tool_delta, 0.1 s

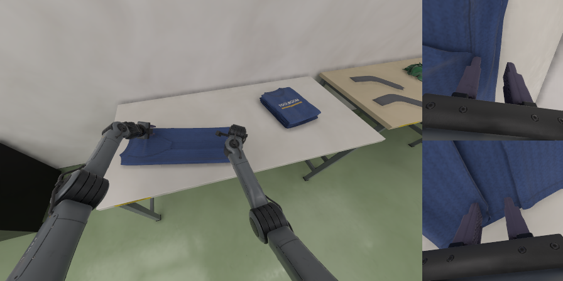R 126 692 458, 5 95 31, 15 -31 94, 36. L -368 681 568, 10 75 65, 12 -66 74, 37. Base. Head 0 54. Camera 1521, 0 81 58, 100 0 0

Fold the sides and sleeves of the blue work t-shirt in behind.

R499503486500500500507 L500508488500500500507 B500500500
